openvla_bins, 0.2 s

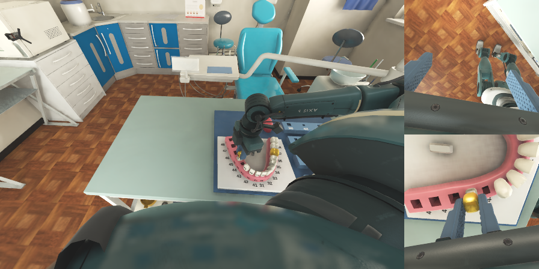R 144 69 549, 0 66 75, 25 72 -64, 21. L -444 11 83, 0 67 74, 86 -37 34, 110. Base. Head -30 48. Camera 539, 0 -67 -74

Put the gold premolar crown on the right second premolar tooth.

128 131 131 128 129 129 24 128 128 128 128 128 128 255 128 128 128 128 128
